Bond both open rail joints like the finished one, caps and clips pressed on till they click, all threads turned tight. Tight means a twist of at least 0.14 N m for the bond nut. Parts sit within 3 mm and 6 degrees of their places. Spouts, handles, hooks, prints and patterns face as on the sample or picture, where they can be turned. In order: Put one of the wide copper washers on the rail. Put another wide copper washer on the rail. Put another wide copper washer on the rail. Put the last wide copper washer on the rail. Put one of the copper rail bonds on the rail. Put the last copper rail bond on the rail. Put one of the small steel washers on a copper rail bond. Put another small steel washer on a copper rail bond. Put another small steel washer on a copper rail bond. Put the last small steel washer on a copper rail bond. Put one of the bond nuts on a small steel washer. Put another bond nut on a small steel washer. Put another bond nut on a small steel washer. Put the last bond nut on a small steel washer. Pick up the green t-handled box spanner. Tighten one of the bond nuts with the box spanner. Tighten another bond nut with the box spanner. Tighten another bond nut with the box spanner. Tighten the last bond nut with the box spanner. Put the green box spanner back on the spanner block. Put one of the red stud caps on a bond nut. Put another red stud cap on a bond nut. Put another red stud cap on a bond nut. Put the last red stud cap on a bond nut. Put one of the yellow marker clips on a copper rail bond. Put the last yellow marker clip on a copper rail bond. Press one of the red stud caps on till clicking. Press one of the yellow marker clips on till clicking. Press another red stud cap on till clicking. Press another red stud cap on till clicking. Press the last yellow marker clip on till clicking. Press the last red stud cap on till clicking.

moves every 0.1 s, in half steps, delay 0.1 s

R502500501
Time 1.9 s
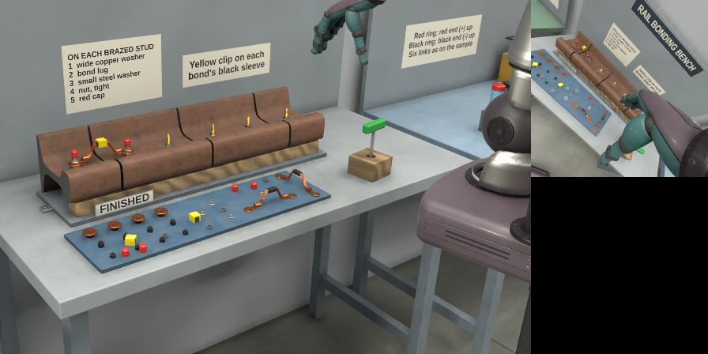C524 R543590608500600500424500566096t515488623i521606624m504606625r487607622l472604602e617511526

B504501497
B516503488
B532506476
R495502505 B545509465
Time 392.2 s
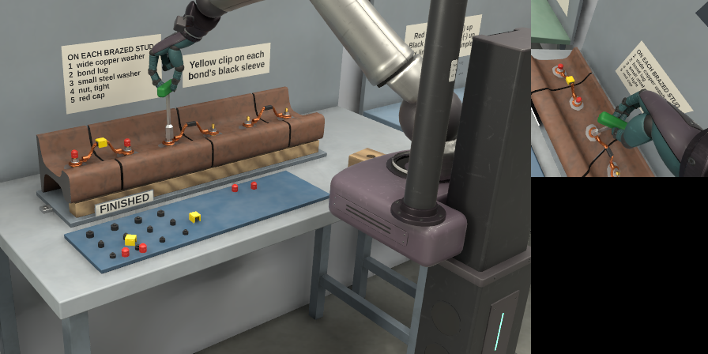C524 R449624652501600500412501548014t513532624i524560624m506562625r490543556l478542551e522542575

R501504502502624501500t505528488
R502504501504624501500t506532486i498485494m499486494
R502502501504628501500m498485494
R504502501504632499500t506533485m498485493e428646476
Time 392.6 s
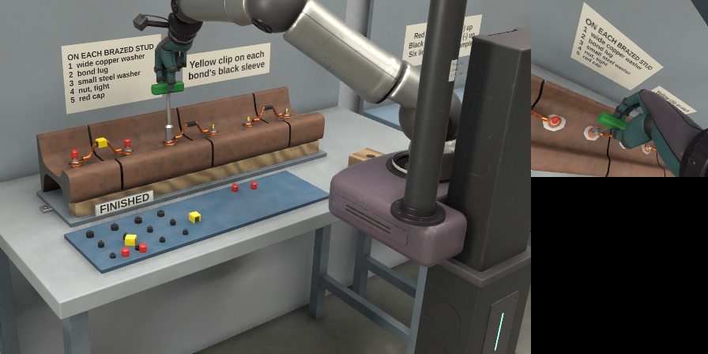C524 R450624652500600499465501594014t513532624i524560624m507562625r490543556l478542551e508556555

R504504501504604499500
R504504499
R506504500502526501500
Rt506532486
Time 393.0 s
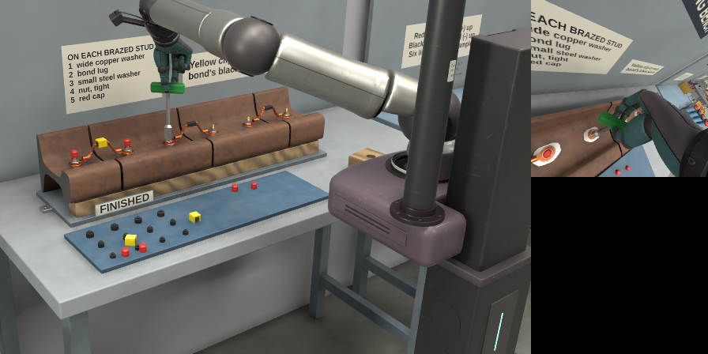C524 R450624652500600500517500599014t513532623i524560624m505562625r490543556l478542551e499574552

R504504499500504500500
hold
hold
R502494501t506531487
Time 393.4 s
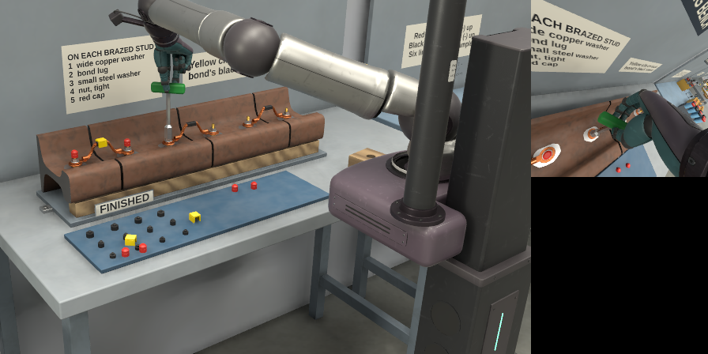C524 R450624652500600500519500598014t513532624i524560624m505562625r490543556l478542551e499575552

R502486501500494500500
R500484500500456500500
R501486498500414500500t505530487m500486494e536420483
R503492497500384500500e556386501
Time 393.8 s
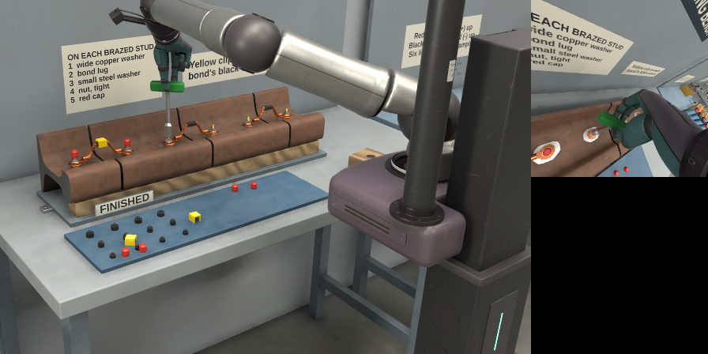C524 R449623653501600500507500600014t514532624i524560624m505562625r490543556l478542551e500573552

R505498497500374500500e574368541
R504498499501374502500
R502496499501376502500
R501494496501376502500t505529488i497486494m500487494e587418628
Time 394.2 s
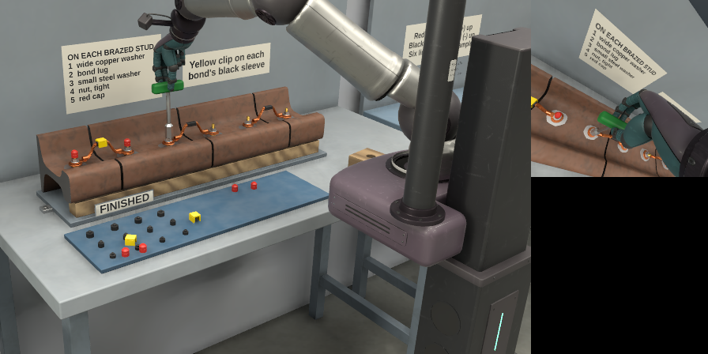C524 R450624652502600499440502580014t514532624i524560624m505562625r490543556l478542551e510553556

R502490494501368502500
R501490496499360504500e552494639
R502490499499356504500e529528641
R504494499499368504500t504530487i498484494m500486494e511552625
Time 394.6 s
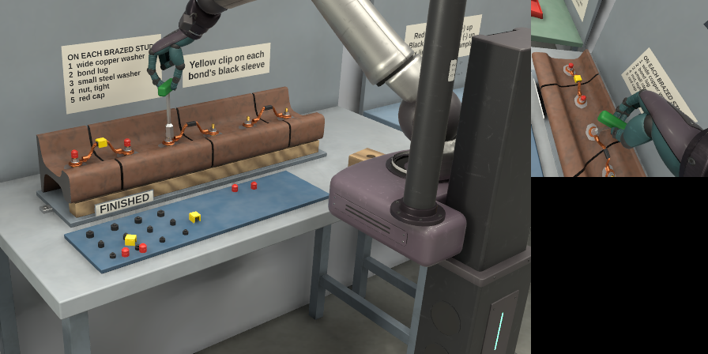C524 R449623651502600500402502517014t515532624i523561624m506562625r490543556l478542551e523542578

R506506500499410504500
R506512500497464503500
R504512499498530501500
R502506501498578501500
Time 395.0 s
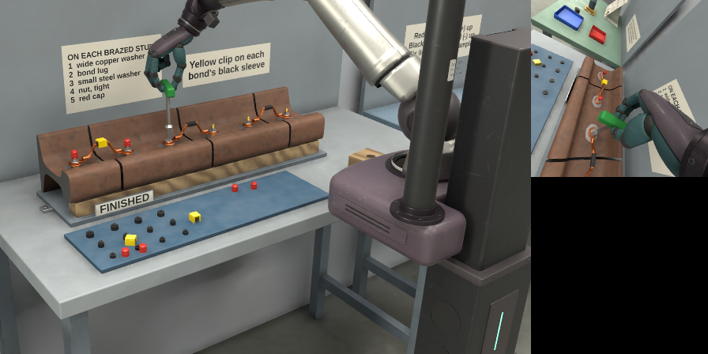C524 R449624651500600501404501471014t515532624i523561625m507562625r490543556l478542551e525549593

R502506501500608500500t504529488i498485494m498487494e490460404
R503506503500620500500
R503506503500622500500
R503506503502612501500e450520382
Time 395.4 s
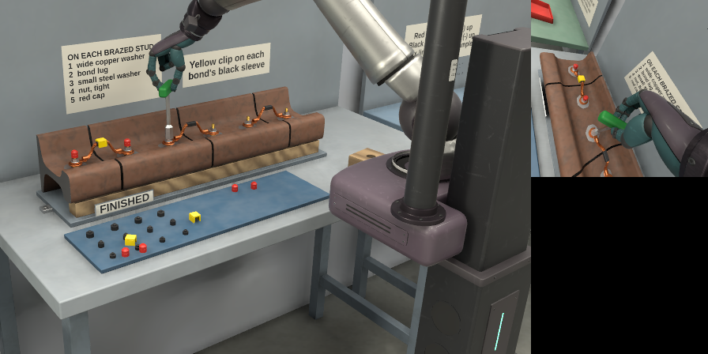C524 R449624651501600500404501529014t514532624i523561625m505561625r490543556l478542551e524543581

R503504503502576501500t504530487
R502504501502540501500
hold
hold
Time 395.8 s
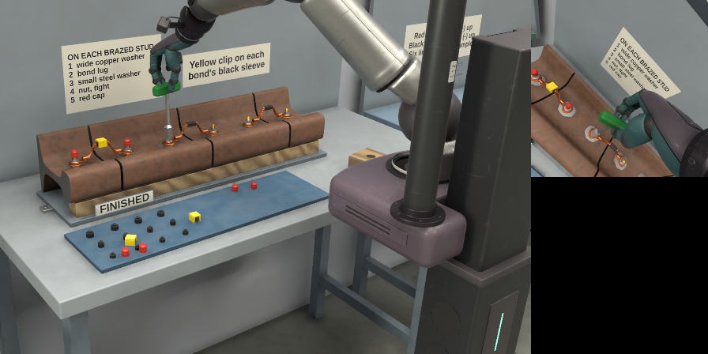C524 R449624652500600500424500565014t514532624i523561625m505561625r490543556l478542551e518545566

hold
R504506501500540500500
R506506502500578500500e434574417
R504504501500608500500
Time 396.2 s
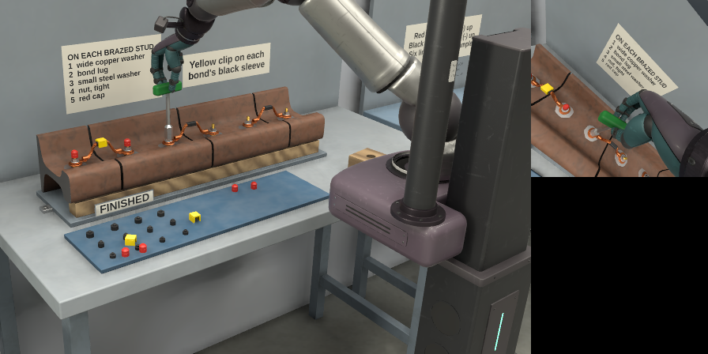C524 R449624652500600500431500573014t514532624i523561624m505562625r490543556l478542551e517546564

R502504499502612501500
R502504501504584499500t504531487i499484494m500486494
R504504501504548499500
R504504499
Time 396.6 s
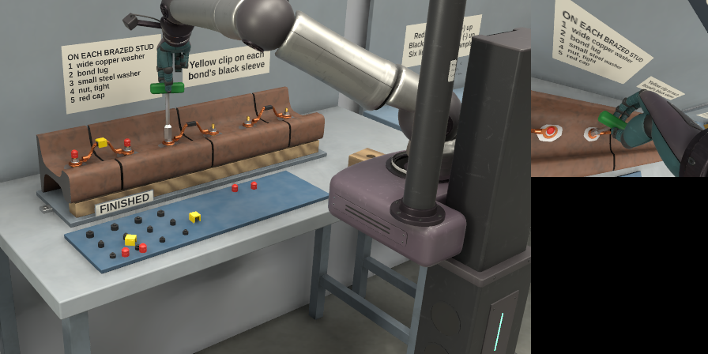C524 R449624652500600500479500598014t514532624i524560624m505562625r490543556l478542551e504563551

R504504499500506500500
Rt504529488i497486495
R502504499
R502498499t503527489i497487495m500487494
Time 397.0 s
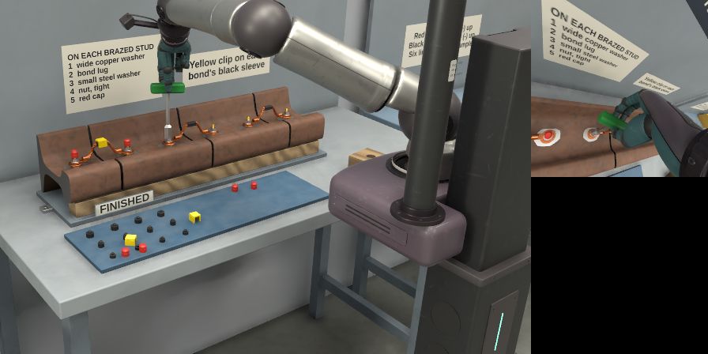C524 R450624652500600501484499599014t514532624i525560625m505562625r490543556l478542551e503565550

R502490499
R502486499500480500500m500488494
R502486499500444500500e535436522
R504490499498408499500e560398554
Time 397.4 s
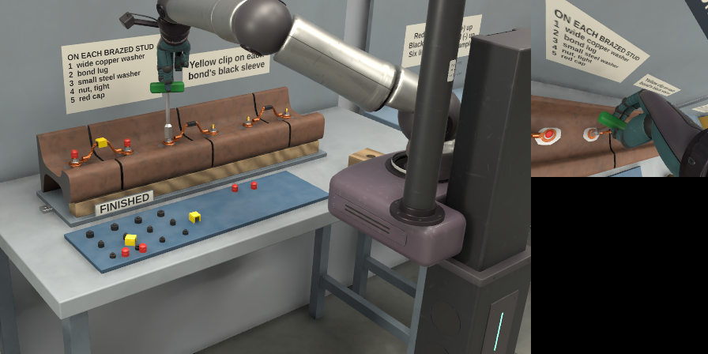C524 R449624652501600500478500598014t514532624i524560625m505562625r490543556l478542551e504565550

R504494499498388499500e579386589
R502496499499382502500
R501494496501380502500
R501490496501378504500e570456630
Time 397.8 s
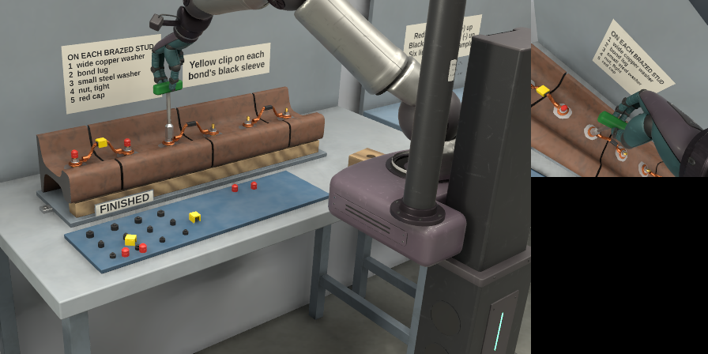C524 R450624652502600499426502567014t514532624i524560625m505562625r490543556l478542551e515548562

R501490496501378504500e548490624
R503492497499378504500
R503494497499378502500t504528489m500487494
R506500500499398502500
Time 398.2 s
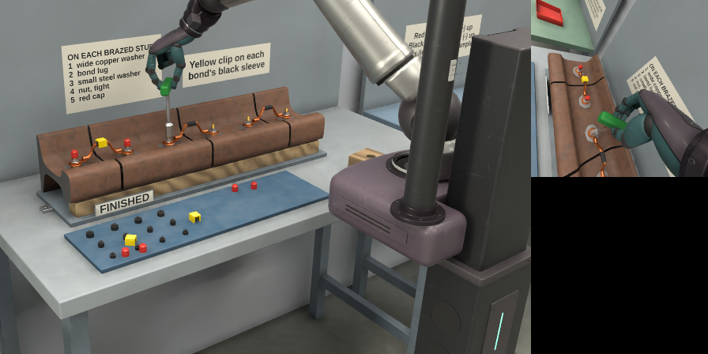C524 R449623651501600501400501504014t514532624i524560625m505562625r490543556l478542551e524543582

R506510500498436501500
R506516500498492501500
R504512499498548501500e496480462
R502504501500590500500e494462419
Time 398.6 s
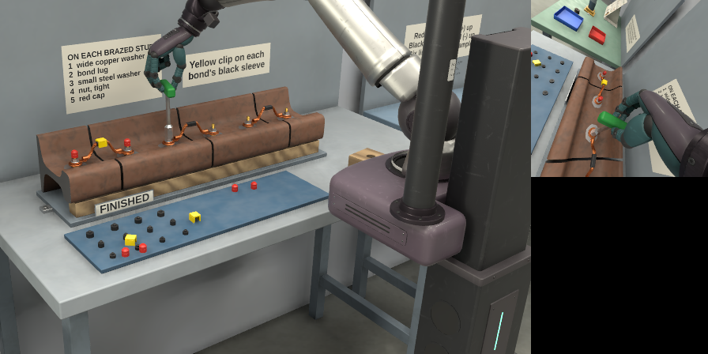C524 R449624651500600500404500473014t514532624i524560625m506562625r490543556l478542551e525549594

R502504501500612500500
R503506503500622500500
R505506504500624500500e456504375
R505504504502602501500
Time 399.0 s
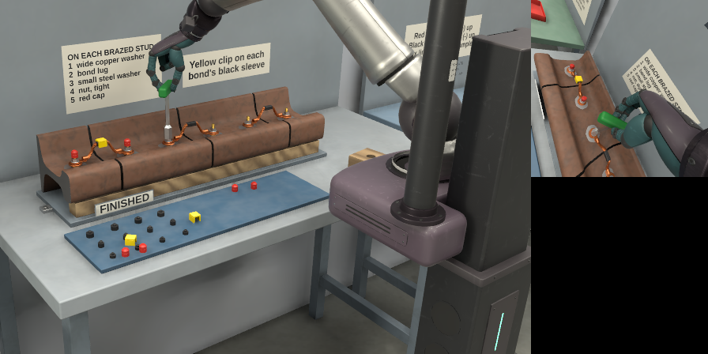C524 R449624651501600500406501534014t514532624i524560625m506562625r490543556l478542551e524543580

R503504503502564501500
R501502502502530501500
hold
R504498501
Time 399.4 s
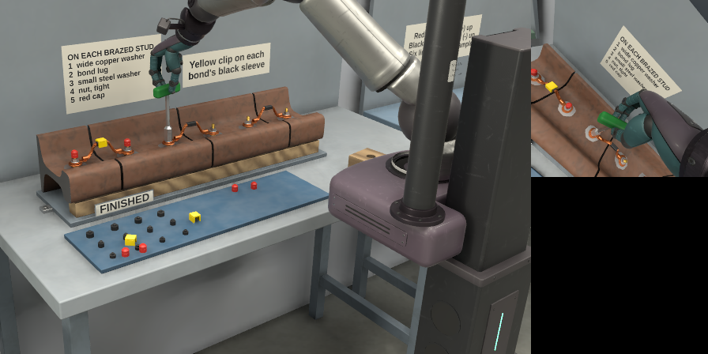C524 R449625652500600500424500565014t514532624i524560625m506562625r490543556l478542551e518545566

hold
R504496499500506500500
R504498501500540500500
R504500501500576500500
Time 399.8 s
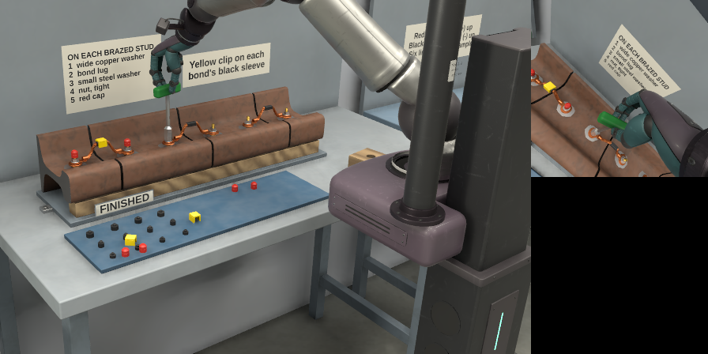C524 R449625652500600500426500567014t514532624i524560625m506562625r490543556l478542551e517545565

R502498501502604501500e417612402
R502496499502610501500t506528489
R502494501504582501500
R502496501504548501500
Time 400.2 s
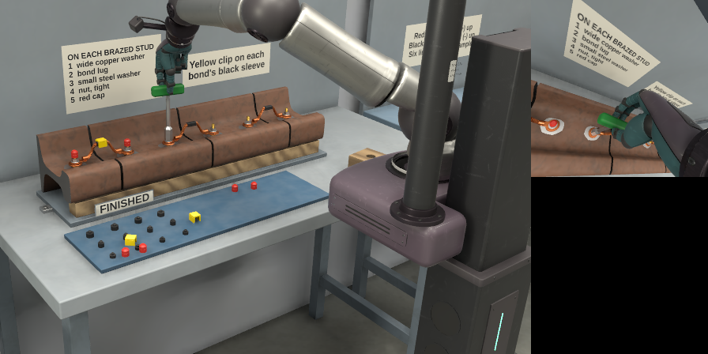C524 R449625652500600499471501596014t513532624i524560624m506563625r490543556l478542551e507559552

hold
hold
hold
hold
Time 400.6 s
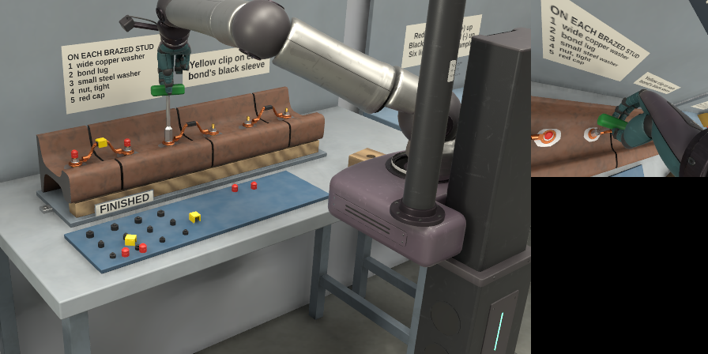C524 R449625652500600501484499599014t512532624i524559624m506563625r490543556l478542551e503566549

R504496499500482500500t509527489
R502496499498466499500
R504496499498462499500
R504494499500472500500
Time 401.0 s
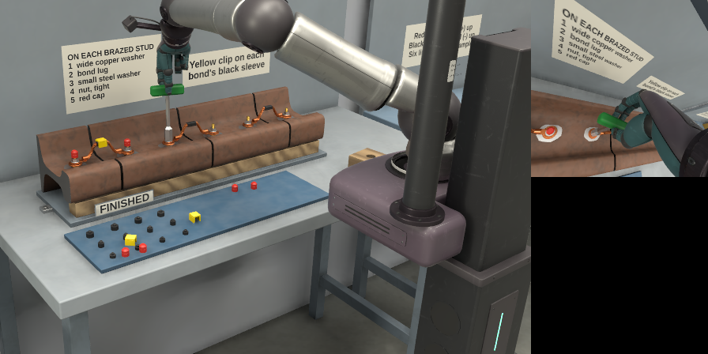C524 R449625652500600500473500596014t514532624i524560625m506562625r490543556l478542551e504563550

R502494499500482500500
R502494499502488501500
R502492501500490500500
R502490501500492500500
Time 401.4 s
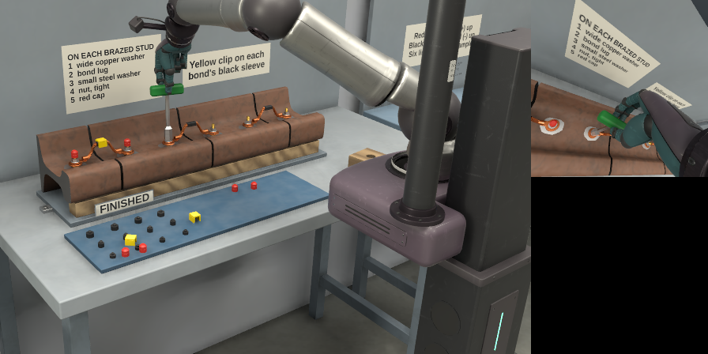C524 R449625652501600500462500593014t516532624i524561625m506561625r490543556l478542551e507558552

R502486501
R502484499500492500500t503528489m499489495
R503488497500460500500e529456529
R505492497498422499500e557424570
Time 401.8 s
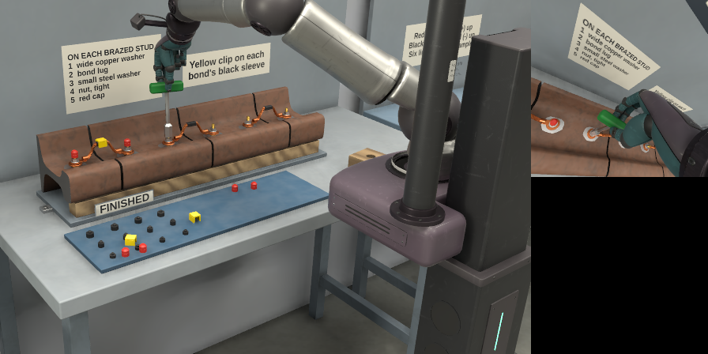C524 R449623652501600500458500591014t517532624i524561625m506561625r490543556l478542551e508557553

R504496499498394501500e577412609
R504494499499382502500
R501492496501376502500
R502492494501372502500e551492631
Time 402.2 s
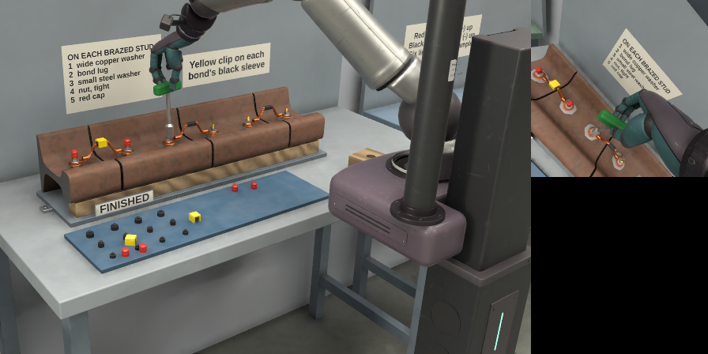C524 R450624652502600499415502553014t516532624i524561625m505561625r490543556l478542551e518544567

R504492495499370504500t502528489m500489495e527524626
R505494497497372503500
R506502500497402503500
R506514500499446502500
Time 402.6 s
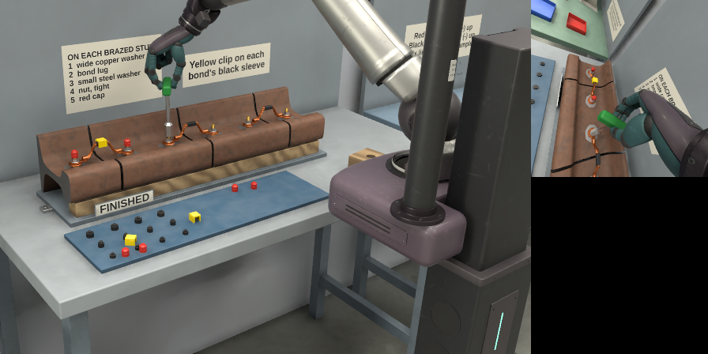C524 R449623651501600501401501483014t516532624i524561625m506561625r490543556l478542551e525545588

R504516499499508502500t502527489
R502510499499562502500
R502504499498600499500e495460413
R504506501498616499500
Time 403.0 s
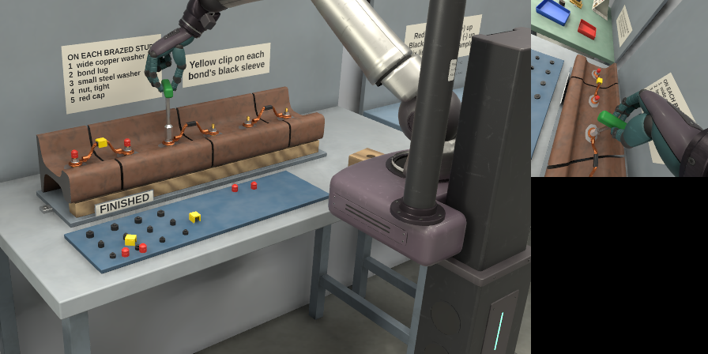C524 R449624651500600501401500488014t515532624i524561625m506562625r490543556l478542551e525547591

R504506501500622500500
R503500503502620501500e450510374
R503496503502592501500t505527489m499486494
R501496502504554501500t508527489m499484493
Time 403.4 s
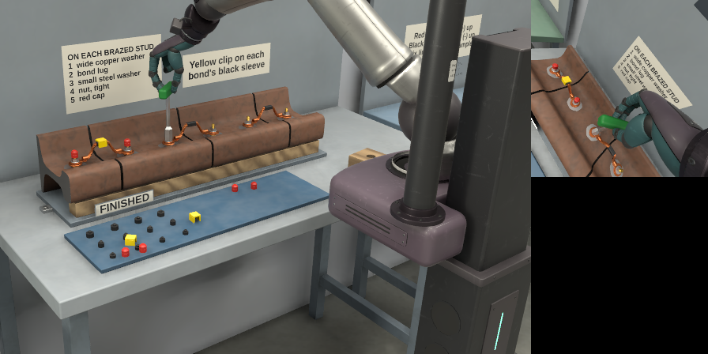C524 R449625651501600499415501553014t510532623i524559624m506564625r490543556l478542551e521543573

R503496503502524501500t510527489
hold
Rt512527489i498490496
hold
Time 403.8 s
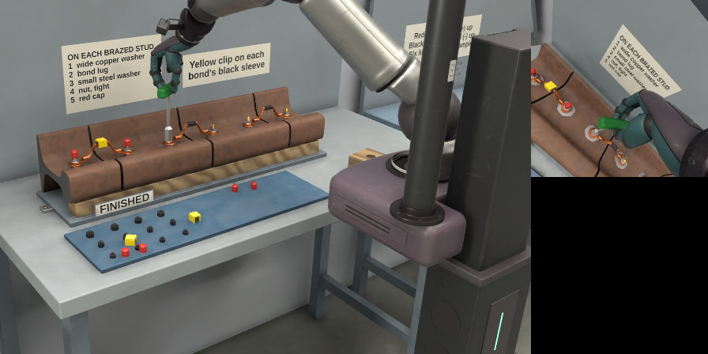C524 R449625652500600500424500565014t509532623i524558624m507564625r490543556l478542551e517545566

R502496499500506500500
R504496501500518500500t513527489m499484493
R504496501500530500500
R504496501502538501500
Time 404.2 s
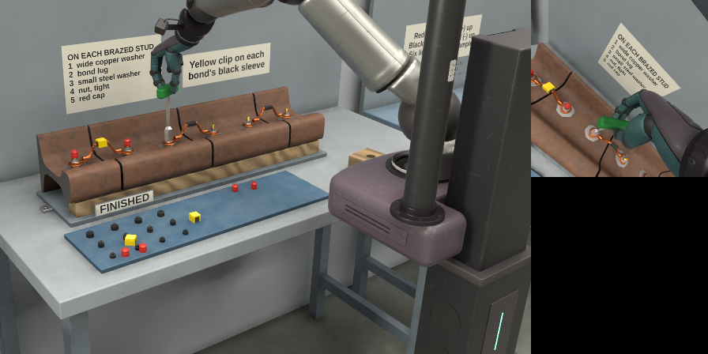C524 R449625652501600500427500569014t510532624i524558624m507564625r490543556l478542551e517546565

R502496501502538501500
Rt514527489i497491496
R504496501500514500500
hold
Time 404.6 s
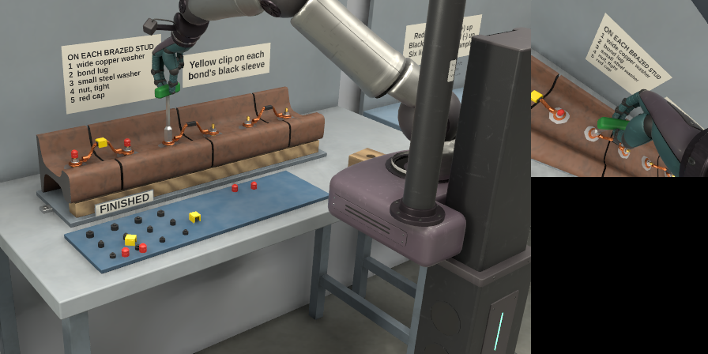C524 R449625652500600501441500580014t510532624i523558624m508564625r490543556l478542551e513550559

Rt516527489
Rt516528488m498483492
hold
R504496499500510500500t516529487i499490496
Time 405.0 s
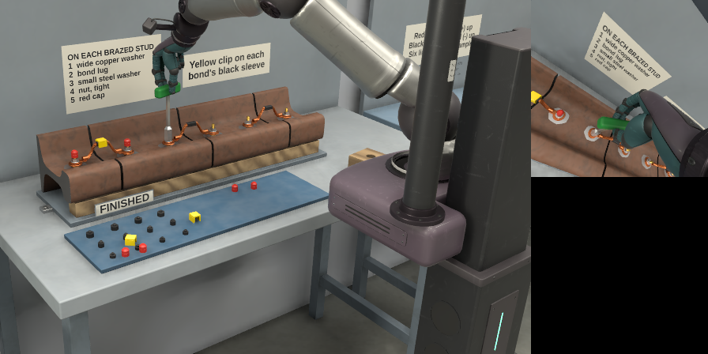C524 R449625652500600500441500581014t511532624i523558624m508564625r490543556l478542551e512550558

R504496499500520500500
R502496499500528500500
R502496501502532501500
R504496501500526500500t517529487m497482491
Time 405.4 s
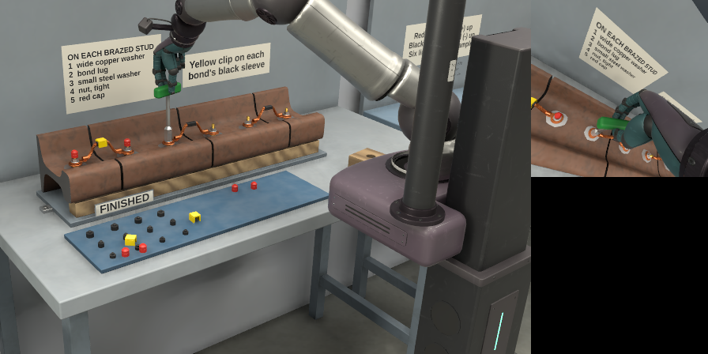C524 R449625652500600500449500586014t511532624i523558624m508564625r490543556l478542551e511553556

hold
hold
hold
Rt518530487i498491497
hold
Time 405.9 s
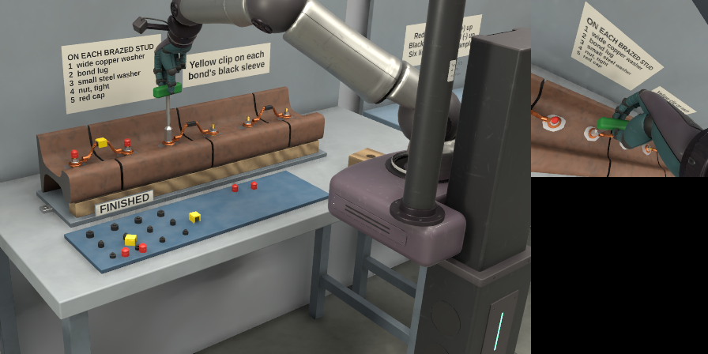C524 R449625652500600500456500590015t511532624i523558624m507564625r490543556l478542551e509556554

R504496499500496500500t512519494i499494498m499489495
R504498499500482500500t502503499i500499499m500498499
R504498499500470500500t500498500i500502500m500502500e520470526
R504498499500460500500t500496500i500504500m500504500
R505500497500456500500t501494500i500506500m500506500r500499501l500499501
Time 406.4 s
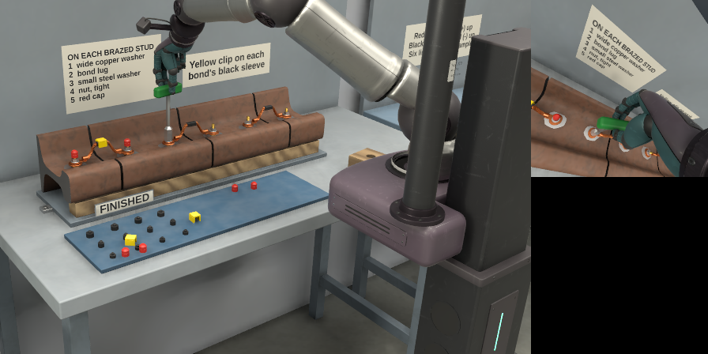C524 R449625652501600500449500586017t510530624i524559624m507565625r490543556l478542551e510553556

R507500498500454500500t503495500i500508501m499504500r500499502
R507500498500460500500t503498500i500505501m499500500r500498506l501498505
R504498499499474502500t503500501i500503501r500499504l501499504
R502498499499486502500r500499506l501499506
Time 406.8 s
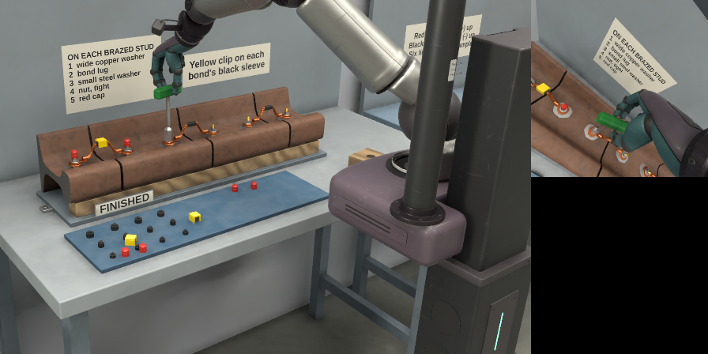C524 R450626652501600500429500570029t513524624i524567625m506570625r490542558l478541552e516546564

Rr500499505
Rl500499504
Rl500500502
Rt501505500i500497500m500496500r500500501
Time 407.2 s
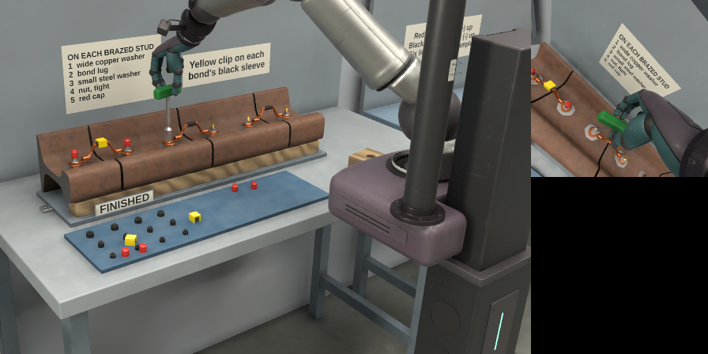C524 R450626652500600500425500566028t514525625i524568625m506568625r490540565l478539559e518544566

Rt501507500i500496500m500495500
Ri500495500m500495500
Rt500505500i500495500m500495500
Rt500501500i500495500m500499500
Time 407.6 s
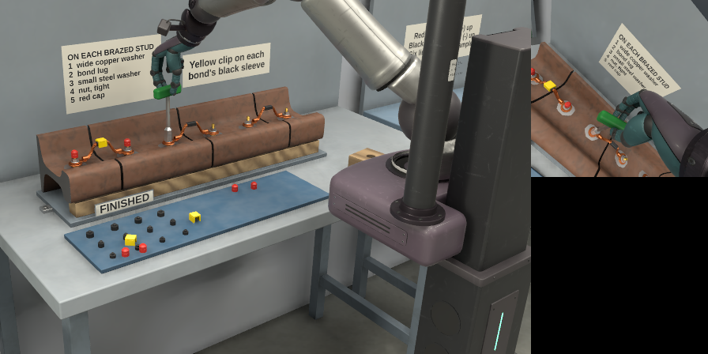C524 R450626652500600500425500566018t515530625i524564625m506564626r490540566l478539560e518544566

Rt501512497i499496499m500495498r500500499l501500499
Rt502525491i498491497m499490495r500500497l501500497
Rt503532486i498488495m499486493
Rt503528488m499487494r500500497l501500497
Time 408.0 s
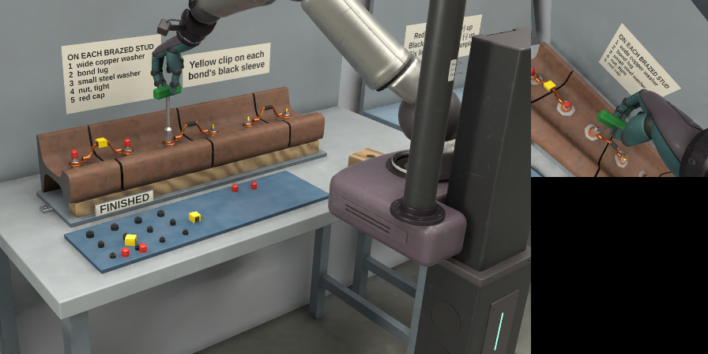C524 R450626652500600500425500566015t515533625i523562625m506563625r490540564l479539558e518544566

Rt503527489i498486495m500486494r500500497l500500498
Rt503527489m500485494l500500498
Rr500500497l500500498
hold
Rt503525490i499488496m498487494r500501497l500501498
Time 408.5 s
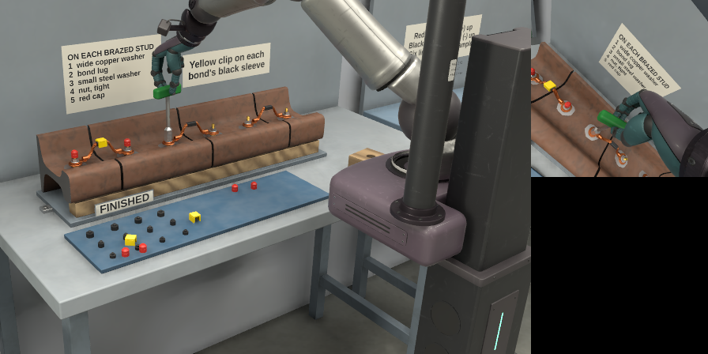C524 R450626652500600500425500566014t515533624i523562625m507563625r490540560l479540554e518544566

Rt503524491l500501498
R502492499t502523491i499489496m499488495l500501498
R502480499r500501498
R508462500l500501499e503496488
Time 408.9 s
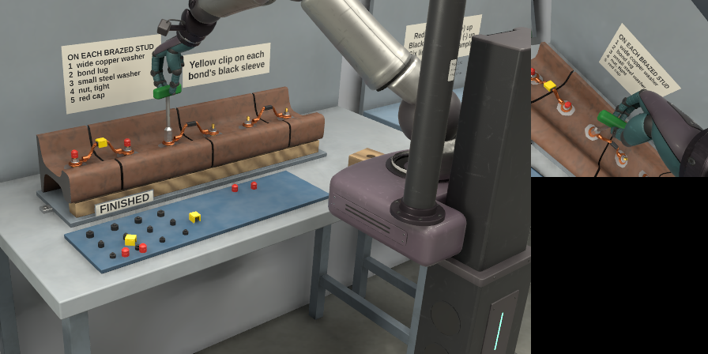C524 R450625652500600500425500566014t515533624i524562625m506563625r490541557l478541552e518544566

R522444502e514484487
R545436504500502500500r499502499
R578440510
R608450516
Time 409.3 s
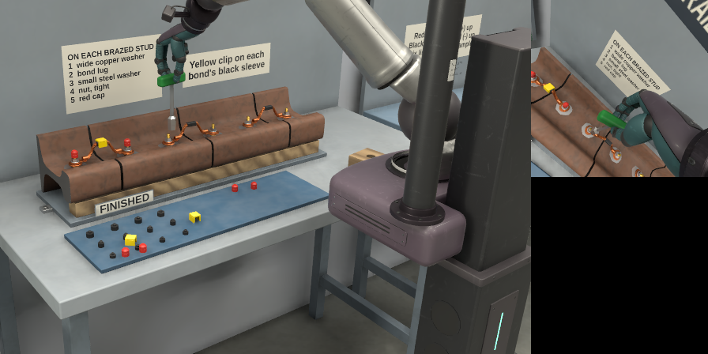C524 R454617652500600500425500566014t515533624i524562625m506563625r490543556l478542551e520542564

R628462519
R634470519500502500500
R636476519e572454502
R636480519e570460501
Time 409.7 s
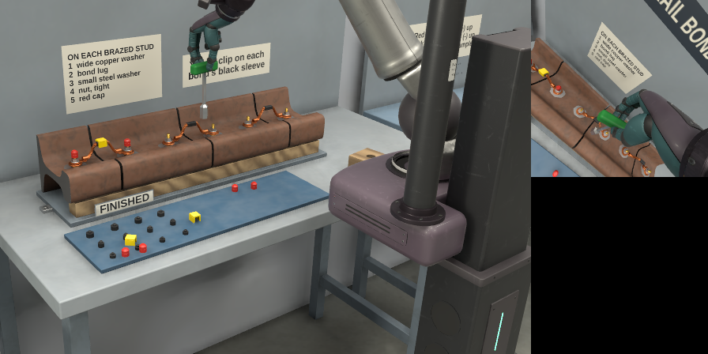C524 R474611655500600500426500567014t515533624i524562625m506563625r490543556l478542551e532532564

R636484519
R636486519
R636488519500502500500
R636490519
